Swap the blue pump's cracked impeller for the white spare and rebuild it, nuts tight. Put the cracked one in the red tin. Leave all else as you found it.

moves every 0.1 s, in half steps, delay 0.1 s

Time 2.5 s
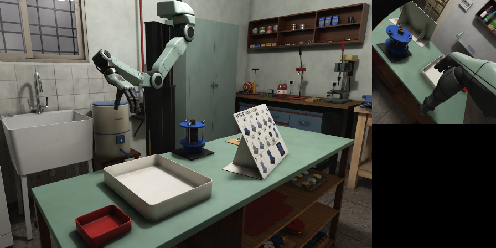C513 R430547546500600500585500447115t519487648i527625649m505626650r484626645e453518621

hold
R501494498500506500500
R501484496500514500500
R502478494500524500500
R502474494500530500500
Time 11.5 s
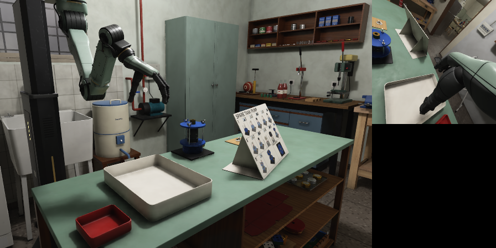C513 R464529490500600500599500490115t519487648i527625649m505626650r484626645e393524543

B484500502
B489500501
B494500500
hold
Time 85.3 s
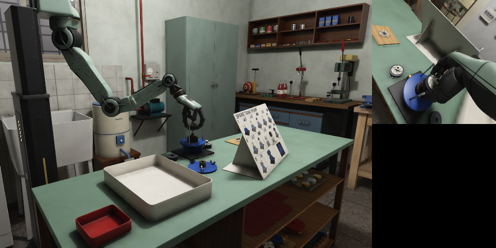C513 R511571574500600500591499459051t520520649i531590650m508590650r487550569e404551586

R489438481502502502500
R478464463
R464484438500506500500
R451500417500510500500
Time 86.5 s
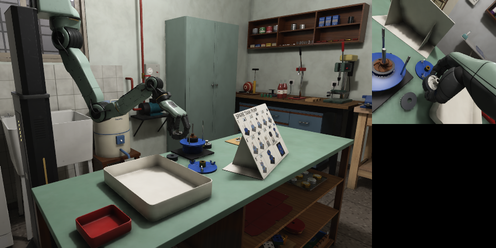C513 R492576540500600500582500443051t520520649i531590650m508590650r487552567e389557576

R476582462498508500500
R484572473498506500500
R489564483
R497556492
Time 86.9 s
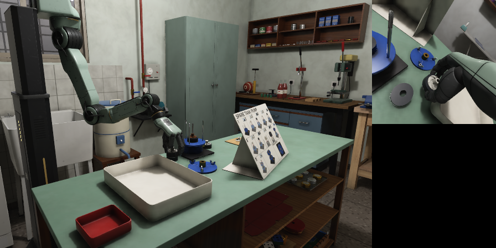C513 R486597529499600501578501437051t520520649i531590650m508590650r487552567e382560575

R498546498
R498532500
R500516502
hold
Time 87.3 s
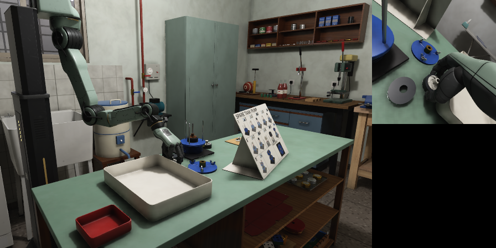C513 R485608528499600500578501437051t520520649i531590650m508590650r487552567e380561576

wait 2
Rt500510499i499496500m500495499
Rt500501500i500500501m500499500
Rt500499500i500501500m500501500
hold
Rt500499500i500501499m500501500
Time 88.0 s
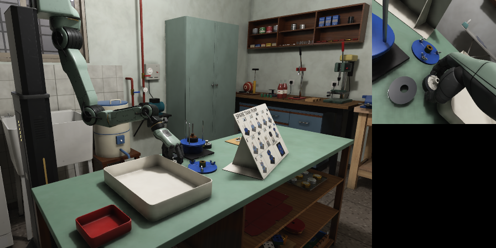C513 R485608528500600500578500437055t520518649i531591650m508591650r487552567e380561576

Rm500501500
Rt500496500i500505500m500505500r500500501
Rt500494500i500507500m500508500r500498505
Rt500496500m500506500r500499506
Rr500499506
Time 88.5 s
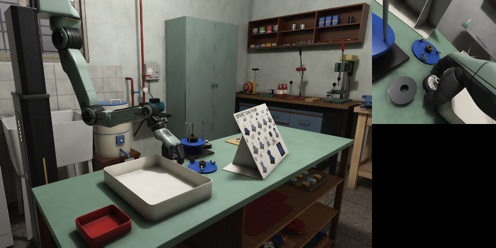C513 R485608528500600500578500437064t520514649i531596650m508597650r487551569e380561576

Rr500499506
Rt500501500r500498505
Rr500499504
hold
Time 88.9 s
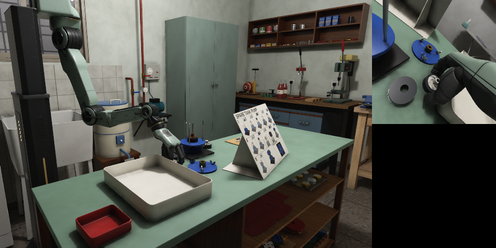C513 R485608528500600500578500437067t520513649i531599650m508599650r487549578e380561576

hold
R500484500t499499500i499501501m500501500
R500464500
R504436506i500501500
R507416514500498500500t500499500
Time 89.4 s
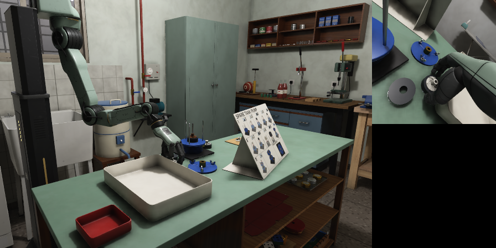C513 R485606528500600500578500437068t520513649i531600650m508600650r487549579e380561576

R515408523500494500500
R518408531500492500500
R522408537500492502500
R523410542502490502500
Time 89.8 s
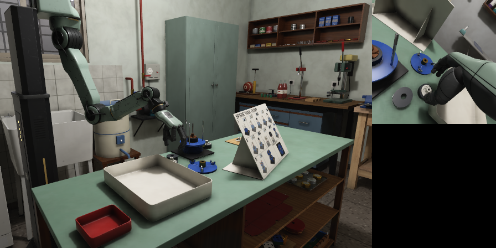C513 R488585533501600500580499440069t519512649i531600650m508600650r487549579e385559575

R527416548502488502500
R532424556500486502500
R540436565500486500500
R543452573500486500500
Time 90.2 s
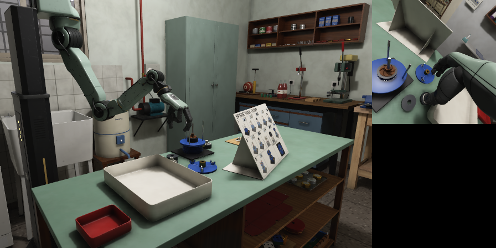C513 R493568542500600500584500446070t519512649i531600650m508600650r487549579e396554576

R547470581502488500500
R549482585502488500500
R545490579500490500500
R538498569500494500500
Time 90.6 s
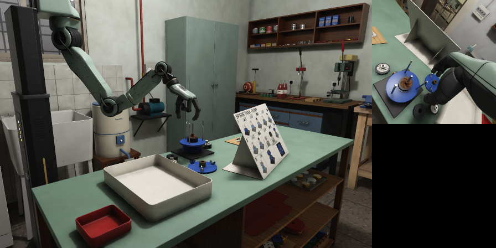C513 R505559562500600500590500456070t519512649i531600650m508600650r487549579e405550581

R527500548502496500500
R516498529
R507500512500498498500
hold
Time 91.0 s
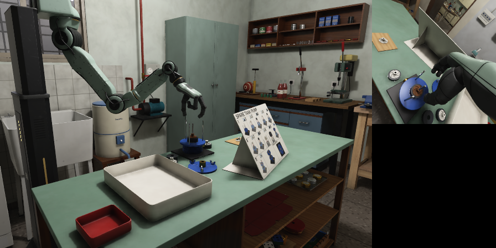C513 R511558573499600500591501459070t519512649i531600650m508600650r487549579e410547585

R500500500
hold
hold
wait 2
R498510500t500503500i500497500m500496500
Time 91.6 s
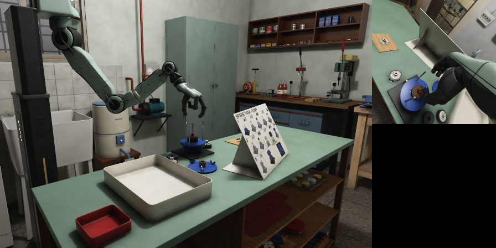C513 R511558573500600500591500459070t519512649i531600650m508600650r487549579e409547585

R498518502t500507500i500493500m500493500
R498524502t500510500i500490500m500490500
R498524502t500511500i500489500m500490500
R500526500t500510500i500489500m500489500
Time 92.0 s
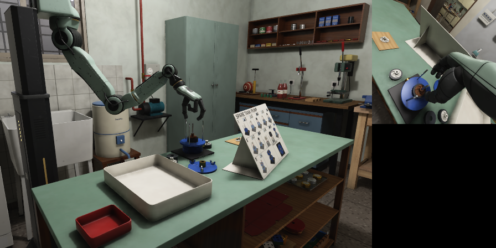C513 R511563574500600500591500459052t519520649i531592650m508591650r487549579e408548585

R500526500t500510500i500490500m500489500
R498526500t500510500i500495500m500494500
R498526502t500504500i500494500m500495500
R500526502t500504500m500497500
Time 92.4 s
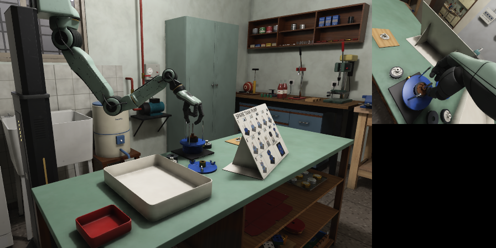C513 R511568574500600500591500459029t520532649i531581650m508580650r487549579e405550586

R500524500t500503499i500498499m500498499
R500526500t501510498i499496499m500495498r500500498
R500526500t500501500i500499500m500499500r500500501
R500526500t500504499i500498500m500498500r500500499
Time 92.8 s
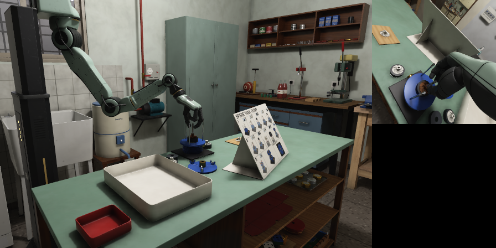C513 R511573574500600500591500459020t520537648i531577649m508576649r487549579e403551586

R500526500t499497501i500501501m500502501r500500501
R500526500
R500524500i500501500
R498522500
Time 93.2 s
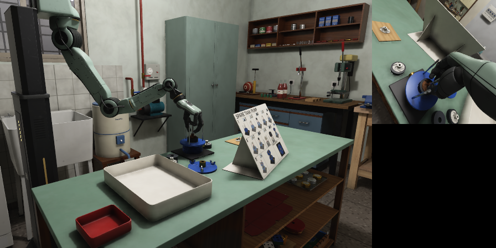C513 R511580574500600500591500459021t519537649i531576650m508576650r487549579e401552586

R498520500
R500512500
hold
hold
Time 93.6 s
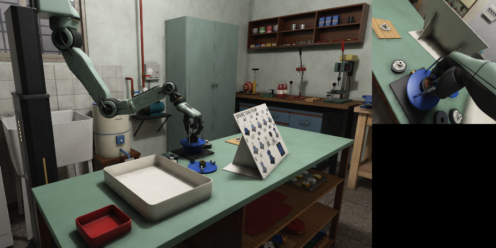C513 R511584574500600500591500459021t519536649i531577650m508577650r487549579e400553586

R500498500
hold
hold
R500498500
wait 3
Rt500504500i500497500m500496500
Rt500506500i500496500m500495500
Rt500506500i500495500m500495500
Rt500505500i500495500m500495500
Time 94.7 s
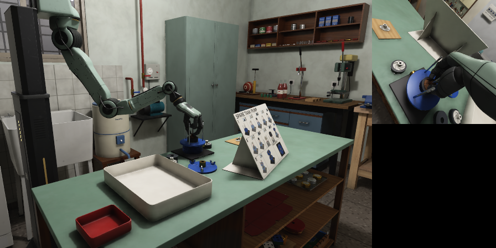C513 R511583574500600500591500459015t519540649i531574650m508573650r487549579e400553586

Rt500505500i500495500m500495500
Rt500500499i500495500m500500499
Ri500495500
Rt500500499
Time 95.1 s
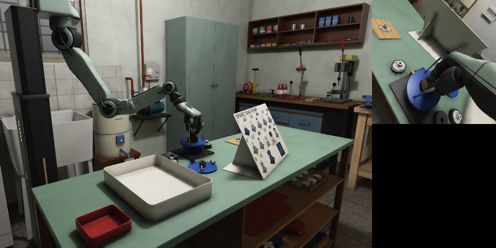C513 R511583574500600500591500459008t520542649i531568650m508570651r487549579e400553586

Rt501509498i499498499m500495499r500500499
Rt501515496i499497498m500493498r500500496
Rt501512497
Rt501512497i499495498r500500496
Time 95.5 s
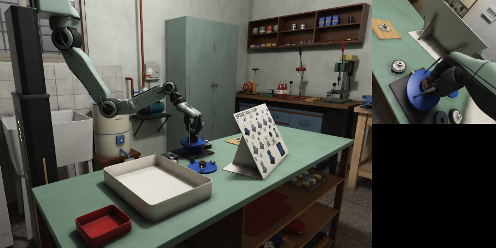C513 R511583574500600500591500459006t520543648i531567650m508570650r487549579e400553586

Rt501513496i499494498m499493497r500500497
Rm499492497r500500497
Rt501514496r500501497
R500490500i498494498r500501497
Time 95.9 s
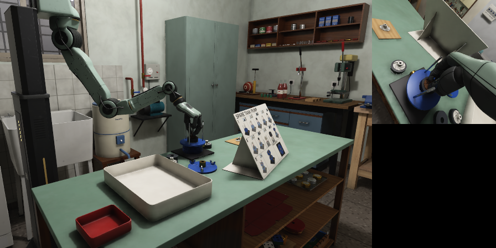C513 R511583574500600500591500459004t520545648i531567650m508569650r487549573e400553586

R500474500t501515495r500501497
R500448500i498493497m500492496r500501497
R500420500
R500406500t501517494i498492497m500490496r500501498
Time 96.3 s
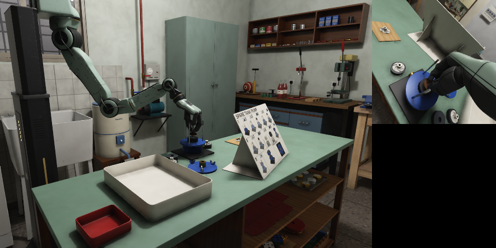C513 R511577574500600500591500459004t520545649i531567650m508569650r487550569e402552586

R500406500t501518494
R497426490
R490454473500502502500i498491497m499490495
R479482451500506500500
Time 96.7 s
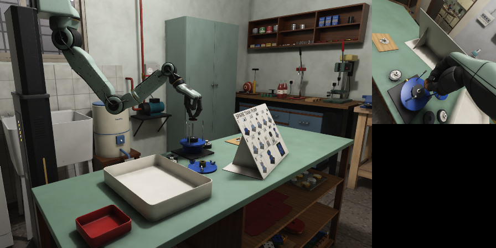C513 R511558573501600500591499459004t520545649i530567650m508570650r487551567e409547585

R469504426500508500500
R464516411500510500500
R464520407500510500500
R462522407498510500500
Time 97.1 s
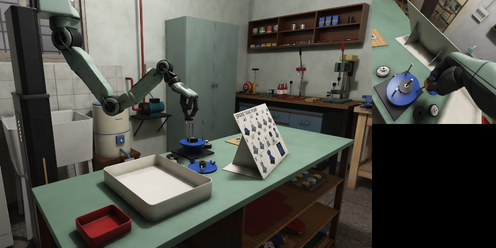C513 R504557558501600500589499454003t520545649i530567650m507569650r487551567e405549579

R462520407498512500500
R462520407498514500500
R462520405498514500500
R462522407498514500500
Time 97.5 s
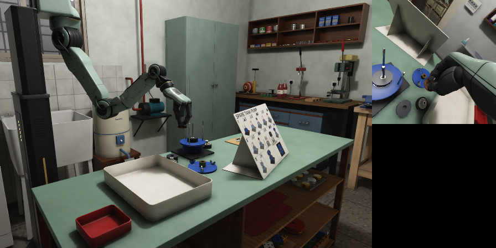C513 R496562537501600499584499446003t520545649i530567650m507569650r487551567e399552572

R462522407498516498500
R462520407498516498500
R462520407496514500500
R462520407496516500500
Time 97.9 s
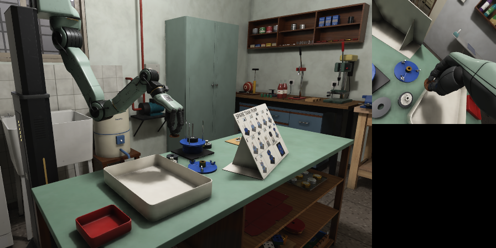C513 R488567516502600499578498437003t520545649i530567650m507569650r487551567e394553566

R464520407498516498500
R464520407498516498500
R462520407496516500500
R462520407496516500500
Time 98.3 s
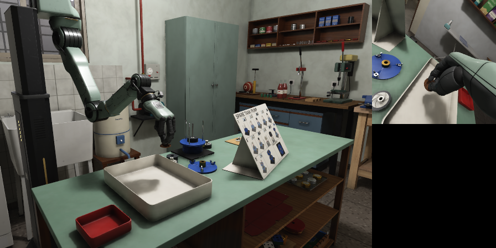C513 R479572495502600497569496428003t520545649i530567650m507569650r487551567e390553559

R462518407498516498500
R462520407498516498500t500517494m500489495
R462520409496516500500
R462518407496514500500
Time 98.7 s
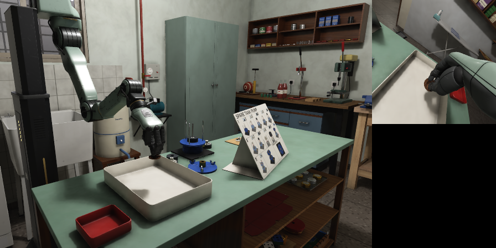C513 R471576474503600496560495420003t520545649i530567650m507569650r487551567e388551552

R464520407496514498500
R464520407496516498500
R462520407498514500500
R462518407498514498500
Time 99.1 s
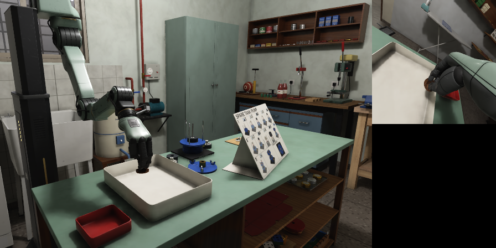C513 R463581455503600495552494415004t520545649i530567650m508569650r487551567e387547543

R464518407496514498500
R464520407496512500500
R464518407496510500500
R464518411496510498500
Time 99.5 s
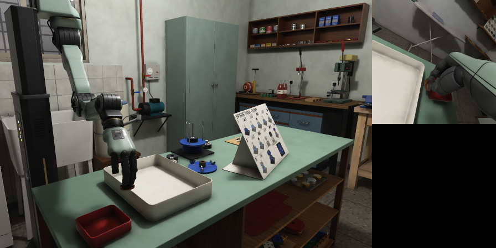C513 R454586431503600494542493409004t520545649i530567650m508569650r487551567e387540531

R467516420498510498500
R474512436498508500500
R485506457
R493504478
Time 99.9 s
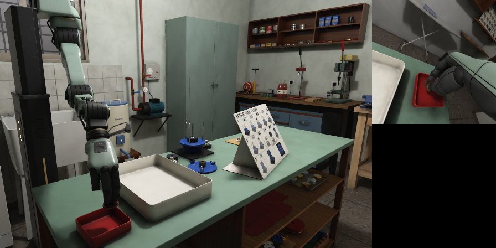C513 R447589415503600493536493407004t520545649i530567650m508569650r487551567e388529519

hold
hold
hold
hold
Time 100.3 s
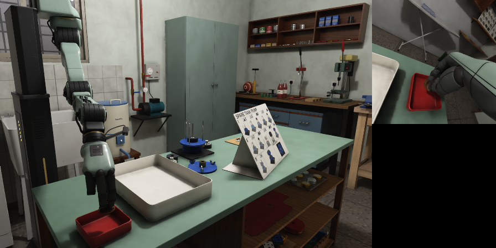C513 R445590411503600492535492407004t520545649i530567650m508569650r487551567e388526517

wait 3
R500500500
Rt499516494i499492497m499488494
hold
hold
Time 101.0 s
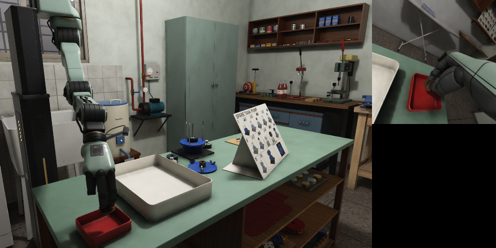C513 R445590411503600492535492407003t519545649i531566650m507569650r487551567e388526517

R502508506504500500500
R501520514508500503500
R499532518510500505500
R499542516510500505500
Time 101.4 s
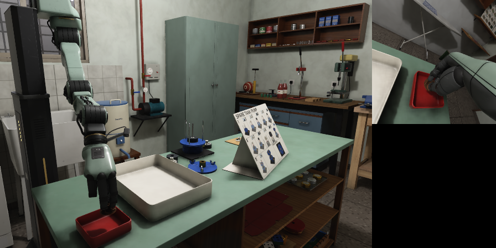C513 R446593413501600496535496406003t519545648i531565649m507569650r487551567e388525516

R499546510
R500542504502500500500
R500532500
R500520500
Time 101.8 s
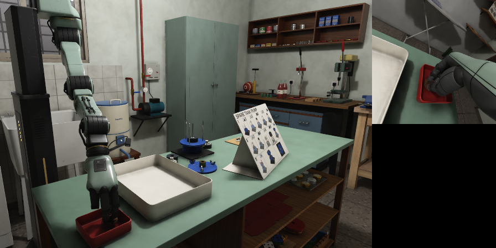C513 R445602415500600500535500406003t519545648i531565649m507569650r487551567e390520514

R498510500
hold
hold
hold
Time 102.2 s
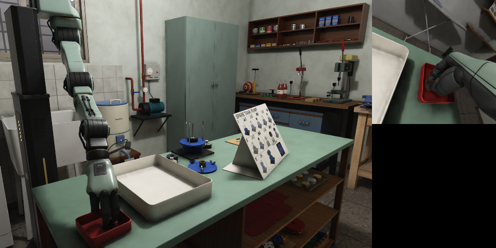C513 R445605415500600500535500406003t519545648i531565649m507569650r487551567e392516511

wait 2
Rt500508498i499497499m500494497
Rt500499500i500499500m500499500
Ri500501500m500501500
hold
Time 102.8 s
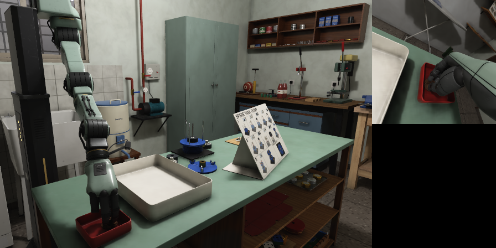C513 R445605415500600500535500406004t519544649i531566650m507569650r487551567e391517511

Rt500500499i500501500m500501500
Ri500501500m500501500
Rt500495500i500506500m500505500r500500501
Rt500494500i500509499m501507499r500498506
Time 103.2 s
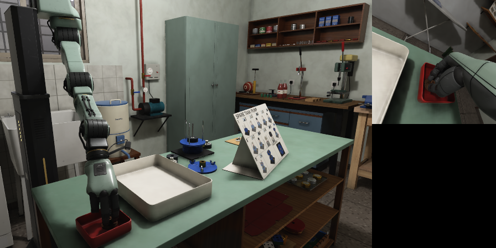C513 R445605415500600500535500406008t519543648i531568650m507572650r487551567e391517512

Rt500496500i500507500m501505500
Ri500503500m501500500r500499507
Ri500500501r500499507
Rm500498500
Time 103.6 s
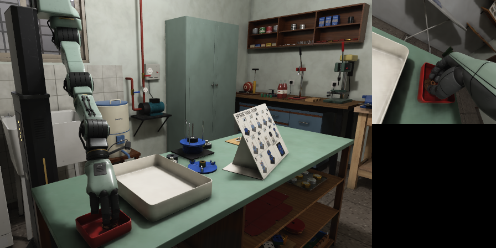C513 R445605415500600500535500406019t519538648i531575649m508576650r487549575e391517512

hold
Rr500500501
Rr500500501
R500490500t500496500i500504500m500504500
R500474500
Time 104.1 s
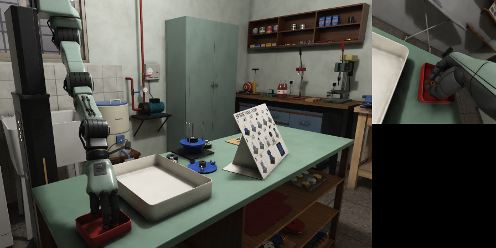C513 R445605415500600500535500406019t519537648i531575650m508575650r487548579e391517512

R502460504
R505452512
R507450518500498500500
R509450521500496500500
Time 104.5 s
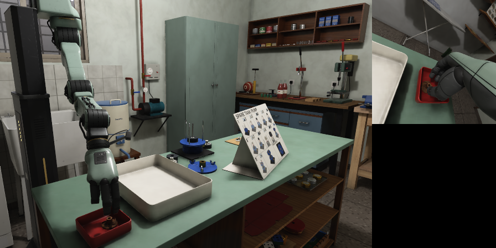C513 R446596416500600500535499406026t519534648i531579650m508579650r487548580e389525516

R514450533502490500500
R523450552502486500500
R528448564502482500500
R533442572502476500500
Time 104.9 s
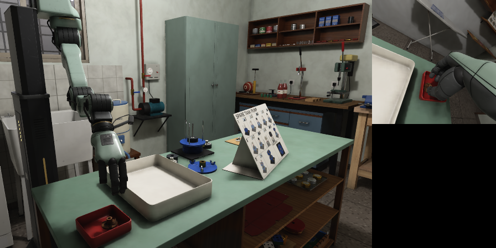C513 R450584425500600500543499410026t519534648i531579650m508579650r487548580e388533523

R535440578502474500500
R535440580502472502500
R535440578502472502500
R537438579502472500500
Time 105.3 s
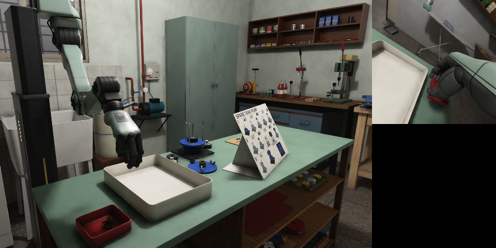C513 R457571443500600499560499420026t519534648i531579650m508579650r487548580e388539531

R535440576502474500500
R533444572504480500500
R528452560504484500500
R519468541502490500500
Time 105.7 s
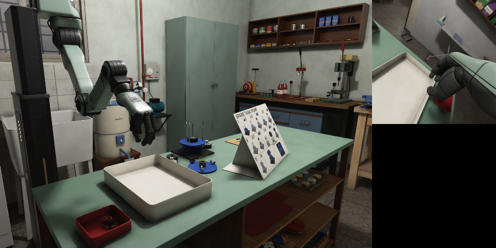C513 R465558459500600499573499432026t519534648i531579650m508579650r487548580e391541536

R511482523502494500500
R505492510
hold
hold
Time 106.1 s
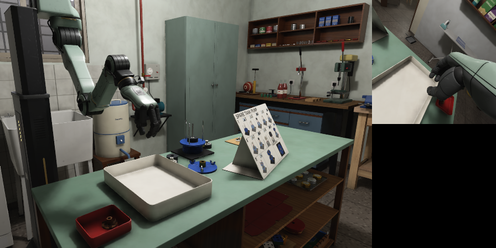C513 R467554464500600500576500434026t519534648i531579650m508579650r487548580e393541537

hold
B503500502
B511500506
B522500511
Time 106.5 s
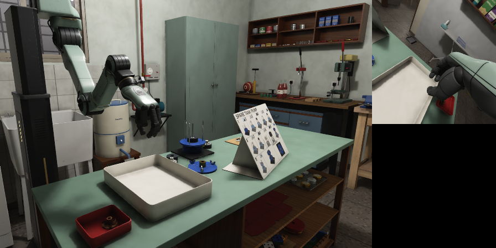C513 R467554464500600500576500435026t519534648i531579650m508579650r487548580e393541537

B531500516
B539501520
B546501524
B552501525
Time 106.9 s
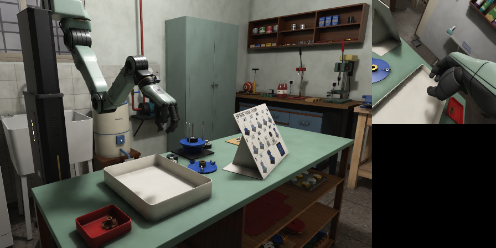C513 R485555483500600500579500439026t519534648i531579650m508579650r487548580e405541548

B555501527
B558502529
R502500502 B558502530
B557502528
